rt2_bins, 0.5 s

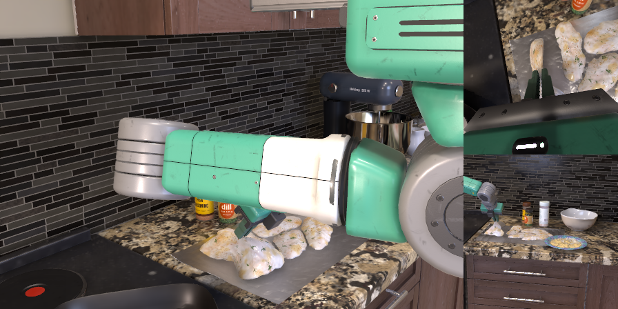R 502 -273 77, 64 -5 -76, -8 -100 0, 6. Base. Camera -110 451 502, 64 -72 -26, -75 -66 -2

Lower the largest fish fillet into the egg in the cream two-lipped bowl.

0 128 128 128 128 128 128 237 128 128 128
